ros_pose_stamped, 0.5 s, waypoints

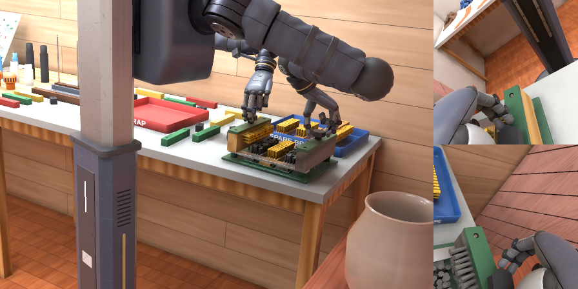R 439 -229 124, 0 0 -100, 80 -60 0, 38, tips 15 19 124, 24 73 125, 7 71 125, -10 40 66, -21 39 59. L 392 -9 124, 0 0 -100, 89 45 0, 38, tips 15 -20 124, 24 -72 125, 6 -73 125, -10 -40 66, -22 -39 60. Base. Camera -775 -1063 561, 66 68 -32, 73 -68 6
right_pose: {position: {x: 0.4390, y: -0.2289, z: 0.1239}, orientation: {x: 0.893, y: 0.449, z: -0.002, w: 0.000}}
right_gripper: {position: 0.0375}
right_thumb: {thumb_x: 0.0150, thumb_y: 0.0194, thumb_z: 0.1244}
right_index: {index_x: 0.0241, index_y: 0.0725, index_z: 0.1251}
right_middle: {middle_x: 0.0067, middle_y: 0.0713, middle_z: 0.1252}
right_ring: {ring_x: -0.0097, ring_y: 0.0400, ring_z: 0.0662}
right_little: {little_x: -0.0211, little_y: 0.0394, little_z: 0.0591}
left_pose: {position: {x: 0.3916, y: -0.0092, z: 0.1238}, orientation: {x: 0.523, y: 0.852, z: 0.001, w: 0.001}}
left_gripper: {position: 0.0379}
left_thumb: {thumb_x: 0.0149, thumb_y: -0.0197, thumb_z: 0.1242}
left_index: {index_x: 0.0238, index_y: -0.0725, index_z: 0.1250}
left_middle: {middle_x: 0.0062, middle_y: -0.0727, middle_z: 0.1251}
left_ring: {ring_x: -0.0098, ring_y: -0.0403, ring_z: 0.0664}
left_little: {little_x: -0.0217, little_y: -0.0388, little_z: 0.0597}
base: {forward: 0.0000, left: 0.0000, turn_left: 0.000}

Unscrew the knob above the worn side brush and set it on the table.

right_pose: {position: {x: 0.4397, y: -0.2288, z: 0.1227}, orientation: {x: 0.805, y: 0.594, z: -0.004, w: 0.001}}
right_gripper: {position: 0.0139}
right_thumb: {thumb_x: 0.0163, thumb_y: 0.0350, thumb_z: 0.1220}
right_index: {index_x: 0.0233, index_y: 0.0624, index_z: 0.1236}
right_middle: {middle_x: 0.0057, middle_y: 0.0620, middle_z: 0.1228}
right_ring: {ring_x: -0.0097, ring_y: 0.0400, ring_z: 0.0632}
right_little: {little_x: -0.0211, little_y: 0.0394, little_z: 0.0571}
left_pose: {position: {x: 0.3924, y: -0.0092, z: 0.1223}, orientation: {x: 0.310, y: 0.951, z: 0.002, w: 0.000}}
left_gripper: {position: 0.0142}
left_thumb: {thumb_x: 0.0166, thumb_y: -0.0354, thumb_z: 0.1212}
left_index: {index_x: 0.0230, index_y: -0.0639, index_z: 0.1243}
left_middle: {middle_x: 0.0056, middle_y: -0.0644, middle_z: 0.1230}
left_ring: {ring_x: -0.0098, ring_y: -0.0403, ring_z: 0.0634}
left_little: {little_x: -0.0207, little_y: -0.0388, little_z: 0.0567}
